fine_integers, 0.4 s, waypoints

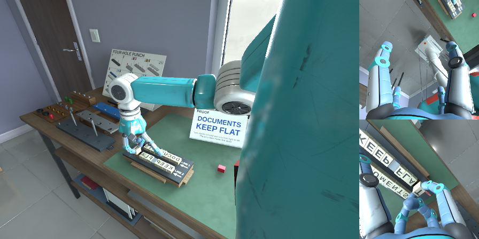R 461 -373 86, 0 0 -100, 100 -1 0, 73, tips 0 -104 100, 16 0 124, 0 -17 79, -17 0 125. L 348 -67 477, 0 0 -100, 0 -100 0, 126, tips 0 73 123, 73 0 123, 0 -73 123, -73 0 123. Base. Head -60 32. Camera 121 -77 465, 42 -73 -53, -87 -50 0
46146,-37347,8597,22300,22113,34,7293,0,-10370,10049,1596,0,12444,0,-1738,7924,-1693,0,12500,34837,-6652,47725,-31415,4,25,12610,0,7271,12313,7281,0,12308,0,-7279,12309,-7279,0,12308,0,0,0,-10480,5599

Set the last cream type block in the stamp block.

46109,-37469,8302,22347,22060,37,7280,0,-10430,10090,1100,0,12231,0,-1722,7966,-1155,0,12314,34812,-6676,47730,-31415,5,14,12610,0,7274,12311,7281,0,12307,0,-7281,12308,-7280,0,12308,-6,-2,0,-10474,5598
